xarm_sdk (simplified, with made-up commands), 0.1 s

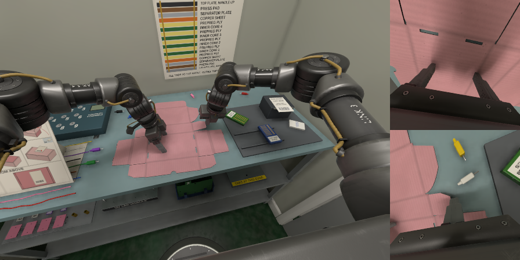R 638 -168 30, 33 9 -94, -3 -99 -10, 0. L 563 51 17, -2 -26 -97, 100 -6 0, 90. Base. Head -10 47. Camera 126 -14 539, 67 -12 -73, -17 -98 0
right.set_servo_cartesian([637.9, -167.7, 29.8, -173.8, -18.7, -3.9])
right.set_gripper_position(0)
left.set_servo_cartesian([562.6, 51.2, 16.9, 180.0, 15.2, 86.4])
left.set_gripper_position(695)
base.move(0.0, 0.0, 0.0)
head.move(-10.0, 47.0)

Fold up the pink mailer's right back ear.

right.set_servo_cartesian([639.8, -156.9, 43.4, -163.5, -15.5, -6.0])
left.set_servo_cartesian([562.7, 50.3, 6.9, 180.0, 15.2, 86.3])
